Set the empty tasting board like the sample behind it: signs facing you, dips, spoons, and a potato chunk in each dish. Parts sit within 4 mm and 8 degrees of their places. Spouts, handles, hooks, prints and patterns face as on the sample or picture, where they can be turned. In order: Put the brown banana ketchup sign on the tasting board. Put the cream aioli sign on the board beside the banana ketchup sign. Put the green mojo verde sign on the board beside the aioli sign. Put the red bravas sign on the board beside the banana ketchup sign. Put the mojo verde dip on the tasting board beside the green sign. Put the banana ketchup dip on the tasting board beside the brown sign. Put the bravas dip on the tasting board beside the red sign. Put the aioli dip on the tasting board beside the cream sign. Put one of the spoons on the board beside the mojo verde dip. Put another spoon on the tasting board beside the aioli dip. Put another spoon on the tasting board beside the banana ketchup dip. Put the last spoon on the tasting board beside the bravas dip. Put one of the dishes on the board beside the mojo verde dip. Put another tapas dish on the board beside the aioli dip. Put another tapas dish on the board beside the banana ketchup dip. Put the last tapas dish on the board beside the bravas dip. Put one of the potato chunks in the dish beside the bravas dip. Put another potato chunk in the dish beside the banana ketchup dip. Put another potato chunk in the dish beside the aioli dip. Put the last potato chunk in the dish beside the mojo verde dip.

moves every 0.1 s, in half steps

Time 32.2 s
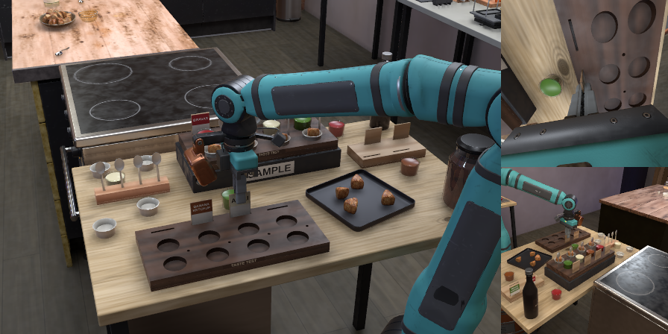C530 R494680524500600497532497405003

hold
hold
R500500500502500501523
hold
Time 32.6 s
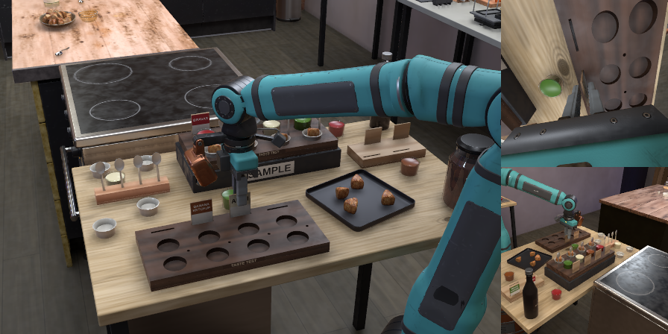C530 R494681524500600497532497405025

hold
R503496499
hold
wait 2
R501484498
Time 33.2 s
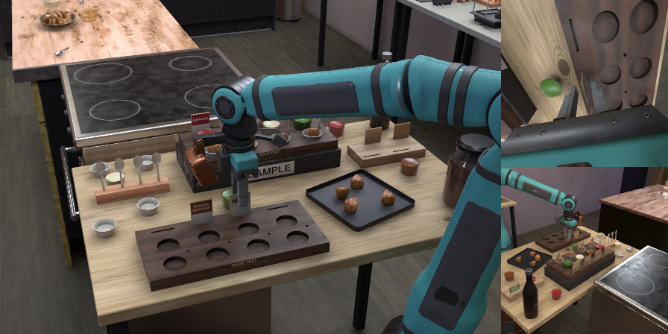C530 R494681524500600497532497405026

R503468499
R506446502
R514432509
R536428529
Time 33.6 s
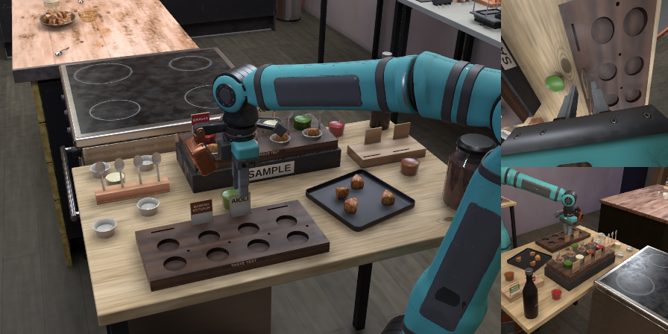C530 R495672525500600497533498405026

R561436551500500500497
R584452569
R595468579
R602482584501502498500
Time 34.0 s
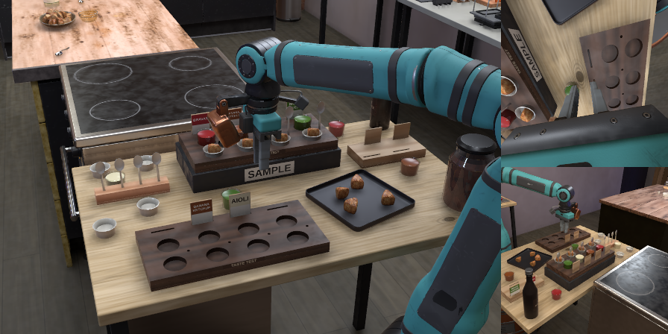C530 R508663536499600497533497405023

R602492584
R604498584
R604500586503500499500
R604500585
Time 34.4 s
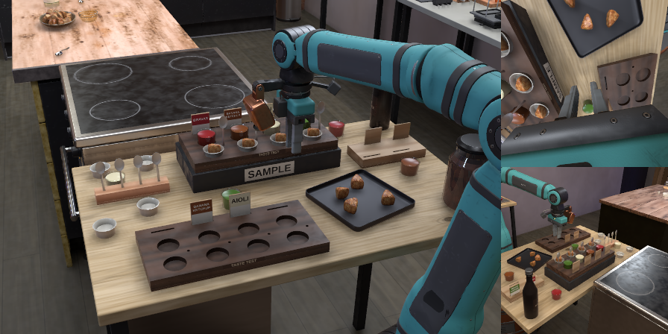C530 R526662552499600497532497405023

R604500586
R604500586
R604500586503502499500
R604500586
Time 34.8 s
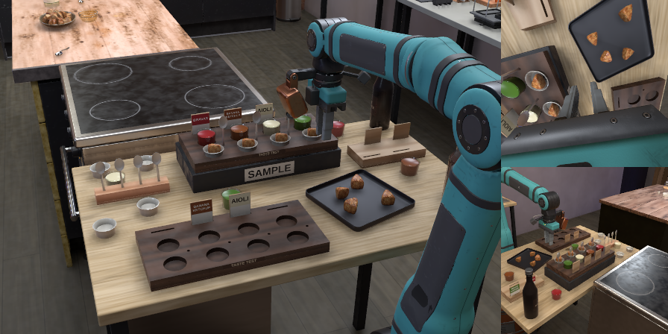C530 R544662567499600498532498405023

R604500585
R604500587503500497500
R604500587
R603498584
